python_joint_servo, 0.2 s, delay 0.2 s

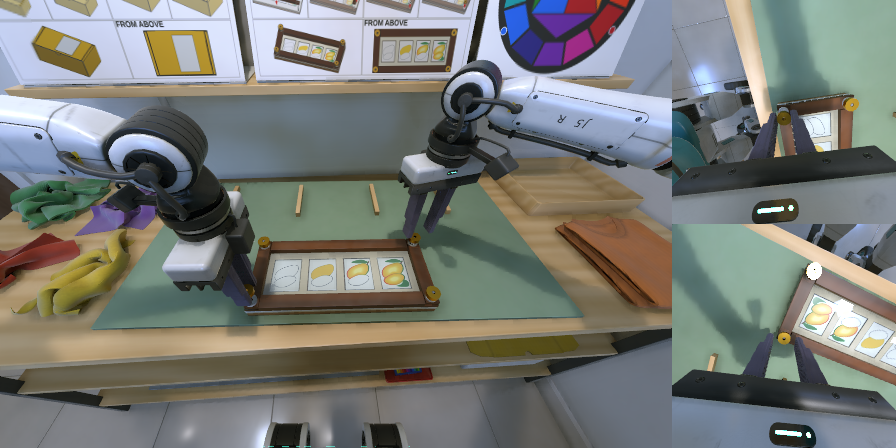R joints 98 39 -90 96 -83 94 -138, 478 -176 96, 0 0 -100, -28 96 0, 40. L joints 120 43 -112 128 -73 77 169, 339 157 86, 0 0 -100, 100 2 0, 25. Torso joints 273. Base. Head 0 46. Camera 151 0 443, 70 0 -72, 0 -100 0
right.servo_j([1.710, 0.673, -1.579, 1.682, -1.454, 1.640, -2.410])
right.gripper.move(0.040)
left.servo_j([2.088, 0.750, -1.957, 2.225, -1.281, 1.340, 2.958])
left.gripper.move(0.025)
torso.move(0.273)
base.move(0.000, 0.000, 0.000)
head.move(0.001, 0.798)

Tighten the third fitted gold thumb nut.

left.servo_j([2.062, 0.747, -1.974, 2.233, -1.318, 1.316, 2.970])
left.gripper.move(0.018)
